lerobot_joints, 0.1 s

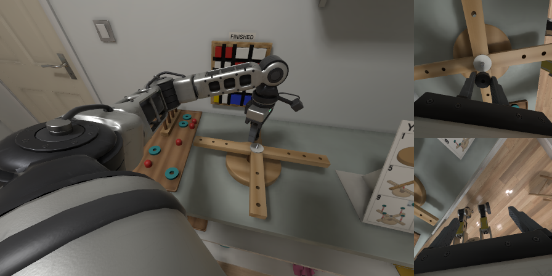R joints 115 50 -92 117 -68 97 -112, 363 -178 269, 0 0 -100, 0 -100 0, 110. L joints 74 49 -65 98 81 -103 149, 466 246 150, 0 0 -100, -97 -24 0, 33. Torso joints 392. Base. Head 49 41. Camera 95 64 473, 49 57 -66, 76 -65 0
{"right_j1.pos": 114.7, "right_j2.pos": 49.5, "right_j3.pos": -92.2, "right_j4.pos": 116.6, "right_j5.pos": -68.2, "right_j6.pos": 97.5, "right_j7.pos": -111.8, "right_grip.pos": 100, "left_j1.pos": 73.8, "left_j2.pos": 48.6, "left_j3.pos": -65.3, "left_j4.pos": 97.6, "left_j5.pos": 80.8, "left_j6.pos": -103.3, "left_j7.pos": 149.2, "left_grip.pos": 30, "t1.pos": 392.1, "forward.pos": 0.0, "left.pos": 0.0, "turn_left.pos": 0.0, "pan.pos": 49.2, "tilt.pos": 41.3}

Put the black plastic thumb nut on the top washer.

{"right_j1.pos": 114.7, "right_j2.pos": 49.6, "right_j3.pos": -92.2, "right_j4.pos": 116.6, "right_j5.pos": -68.2, "right_j6.pos": 97.5, "right_j7.pos": -111.8, "right_grip.pos": 100, "left_j1.pos": 73.9, "left_j2.pos": 48.2, "left_j3.pos": -65.4, "left_j4.pos": 97.3, "left_j5.pos": 80.7, "left_j6.pos": -103.3, "left_j7.pos": 149.3, "left_grip.pos": 0, "t1.pos": 392.1, "forward.pos": 0.0, "left.pos": 0.0, "turn_left.pos": 0.0, "pan.pos": 49.2, "tilt.pos": 41.3}
